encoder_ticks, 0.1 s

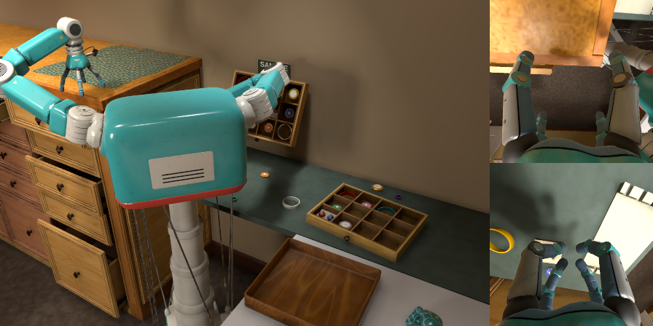R joints 80 51 -97 102 86 -63 -37, 434 -210 99, -1 1 -100, -24 97 1, 24, tips 0 -19 121, 18 0 121, 0 18 120, -17 0 121. L joints 98 76 -60 106 -63 109 -31, 386 290 461, 0 0 -100, 0 -100 0, 126, tips 0 73 123, 73 0 123, 0 -73 123, -73 0 123. Torso joints 537. Base. Camera -1274 100 1021, 84 -21 -50, -26 -97 -2
2961,2631,939,3209,3030,1331,1631,24,0,-19,121,18,0,121,0,18,120,-17,0,121,3162,2907,1368,3256,1329,3290,1693,126,0,73,123,73,0,123,0,-73,123,-73,0,123,537,0,0,2048

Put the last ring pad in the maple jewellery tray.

2968,2548,951,3068,3070,1317,1655,14,0,-17,121,16,0,120,0,15,120,-15,0,120,3163,2907,1368,3255,1330,3292,1692,126,0,73,123,73,0,123,0,-73,123,-73,0,123,536,0,0,2048
